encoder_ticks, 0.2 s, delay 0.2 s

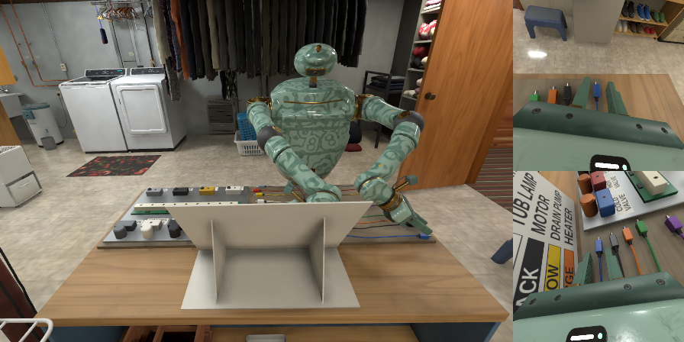R joints 99 -3 -125 43 124 -131 7, 619 -214 30, -2 -82 -58, -100 3 -2, 24. L joints 106 10 -124 66 109 -122 -3, 637 255 54, 19 79 -58, 97 -24 0, 30. Torso joints 229. Base. Camera 1226 -232 537, -90 -2 -43, -1 100 -3
3171,2011,623,2539,3459,554,2126,24,3251,2159,639,2796,3287,658,2011,30,229,0,0,2048

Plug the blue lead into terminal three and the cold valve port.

3180,2049,623,2586,3444,567,2130,24,3210,2144,639,2754,3248,687,1997,30,229,0,0,2048
